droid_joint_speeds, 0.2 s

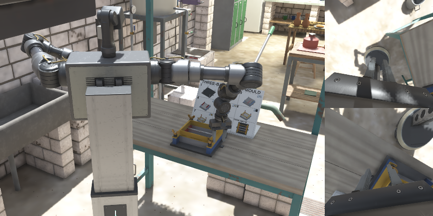R joints 77 107 -121 123 -50 -19 91, 153 -561 966, 0 0 -100, -12 99 0, 45. L joints 100 29 -114 130 -69 -5 26, 398 199 1075, 0 0 -100, 31 -95 0, 20. Torso joints 911. Base. Camera -1427 -82 1933, 90 -10 -43, -10 -99 1

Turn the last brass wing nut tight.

[-0.08, -0.19, -0.04, 0.30, 0.04, -0.27, -0.19, 0.59, 0.00, 0.00, 0.00, -0.02, 0.00, 0.01, -0.01, 0.82, 0.000, 0.000, 0.000, 0.00]
